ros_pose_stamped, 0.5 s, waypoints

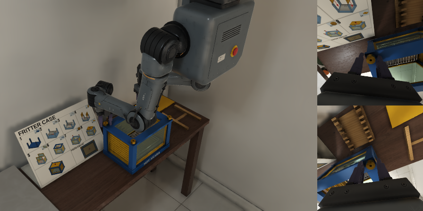R 410 -102 217, 0 0 -100, -27 -96 0, 38. L 410 179 216, 0 0 -100, -44 -90 0, 38. Base. Camera -546 985 1195, 50 -65 -57, -76 -65 7
right_pose: {position: {x: 0.4098, y: -0.1017, z: 0.2166}, orientation: {x: 0.990, y: -0.139, z: 0.002, w: 0.000}}
right_gripper: {position: 0.0377}
left_pose: {position: {x: 0.4095, y: 0.1790, z: 0.2159}, orientation: {x: -0.974, y: 0.225, z: -0.001, w: 0.000}}
left_gripper: {position: 0.0381}
base: {forward: 0.0000, left: 0.0000, turn_left: 0.000}

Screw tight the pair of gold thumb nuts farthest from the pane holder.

right_pose: {position: {x: 0.4013, y: -0.1019, z: 0.2424}, orientation: {x: 0.998, y: -0.061, z: 0.002, w: -0.001}}
left_pose: {position: {x: 0.4015, y: 0.1786, z: 0.2416}, orientation: {x: -0.988, y: 0.152, z: 0.000, w: -0.001}}
base: {forward: 0.0000, left: -0.0002, turn_left: 0.000}
